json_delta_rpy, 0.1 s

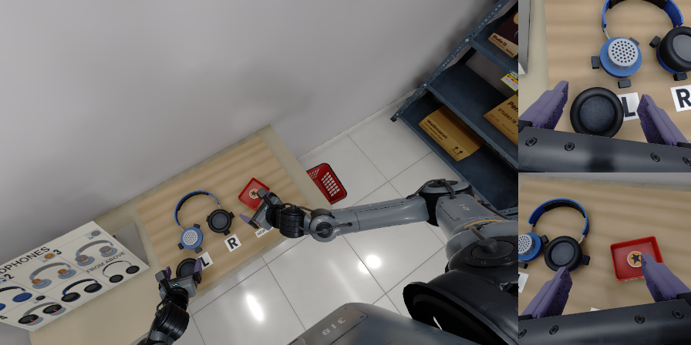R 375 -100 157, 61 27 -74, 40 -92 0, 94. L 321 205 89, 60 -16 -78, -26 -97 0, 94. Base. Camera 208 -28 938, 31 -18 -93, -50 -86 0

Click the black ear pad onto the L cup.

{"left": {"position": {"x": -2.0, "y": 1.2, "z": -0.1}, "rotation": {"roll": -0.2, "pitch": -0.6, "yaw": 0.6}}}
